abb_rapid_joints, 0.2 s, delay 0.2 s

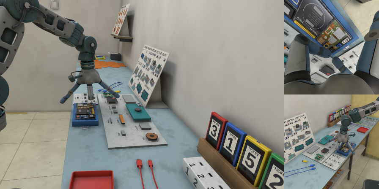R joints 59 -81 20 101 8 54 -54, 535 -19 42, 10 -4 -99, 35 93 0, 11, tips 0 -15 128, 124 0 138, 0 15 128, -124 0 138. Torso joints 430. Camera 178 -834 389, 60 74 -31, 80 -60 11
MoveAbsJ [59.2,-80.9,19.6,101.0,7.5,54.4,-53.8], vmax, fine, tool0;
g_MoveTo 10.8;
Set_thumb [0.0,-14.9,127.6];
Set_index [124.1,0.0,138.0];
Set_middle [0.0,14.8,127.8];
Set_ring [-123.9,0.0,138.3];
Set_torso [430.0];

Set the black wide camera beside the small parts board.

MoveAbsJ [59.3,-80.9,21.2,102.2,7.0,51.7,-53.2], vmax, fine, tool0;
g_MoveTo 10.9;
Set_thumb [0.0,-15.0,127.5];
Set_index [124.2,0.0,137.9];
Set_middle [0.0,14.3,127.6];
Set_ring [-123.2,0.0,138.8];
